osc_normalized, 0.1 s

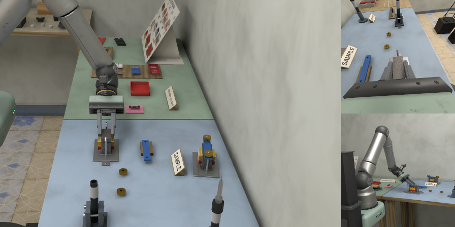R 489 -160 69, 0 -80 -60, -100 0 0, 29. Base. Camera 521 -1329 746, 13 88 -46, 99 -11 6

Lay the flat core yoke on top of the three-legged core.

[0.001, 0.001, -0.004, 0.000, 0.000, 0.000, 1.00, 0.000, 0.000, 0.000]
